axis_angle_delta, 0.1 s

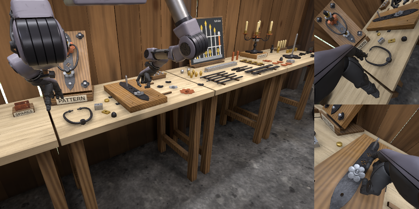R 272 -267 895, -9 24 -97, 99 14 -5, 16, tips 15 24 109, 23 67 110, 5 43 69, -12 42 60, -27 38 56. L 160 220 974, 0 0 -100, -88 48 0, 96, tips 15 12 123, 26 -105 124, 5 -106 125, -16 -106 122, -40 -102 103. Base. Camera -742 254 1323, 77 -47 -43, -53 -85 -3

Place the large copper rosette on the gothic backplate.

right position: -1.1 -4.4 0.3; rotation: -0.01 -0.03 -1.00 17.0; gripper: 1.7; thumb: 0.1 0.0 -0.1; index: 0.0 0.2 -0.1; middle: 0.0 0.0 0.5; ring: 0.0 -0.1 0.5; little: 0.0 -0.1 0.3
left position: 0.0 0.0 0.0; rotation: 0.95 -0.31 0.07 0.1
base: 0.0 0.0 0.0
